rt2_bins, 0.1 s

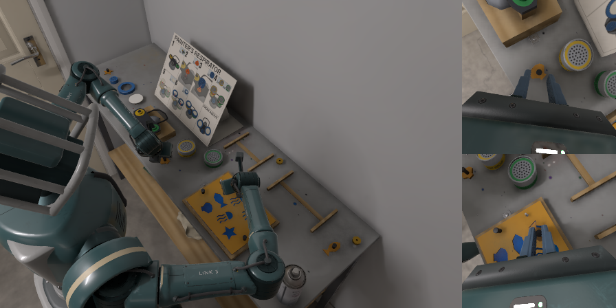R 514 -19 62, 18 55 -82, 95 -30 0, 12. L 390 255 54, 31 36 -88, 76 -66 0, 33. Base. Camera 85 -563 1049, 39 51 -77, 79 -62 0

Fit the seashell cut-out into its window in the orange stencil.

0 128 129 126 128 128 128 255 130 130 124 128 128 127 179 128 128 128
